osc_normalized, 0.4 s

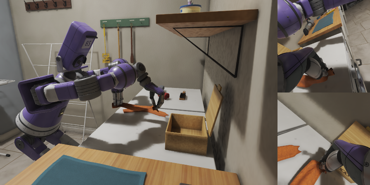R 644 -19 105, 0 0 -100, 100 4 0, 0, tips 16 37 125, 21 51 126, 3 48 126, -12 47 122. L 408 -11 104, 0 0 -100, -42 91 0, 0, tips 15 -39 125, 22 -51 126, 4 -48 125, -13 -47 122. Base. Camera 739 -929 435, -20 94 -27, 98 21 -1

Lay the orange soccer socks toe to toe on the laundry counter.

[0.049, 0.572, -0.038, 0.008, -0.006, 0.019, 1.00, 0.000, 0.000, 0.000, 0.000, 0.000, 0.000, 0.000, 0.000, 0.000, 0.000, 0.000, 0.000, 0.042, 0.559, -0.033, 0.001, -0.008, 0.018, 1.00, 0.000, 0.000, 0.000, 0.001, 0.008, -0.001, 0.000, 0.000, 0.000, 0.000, 0.000, 0.000, 0.000, 0.000, 0.000]
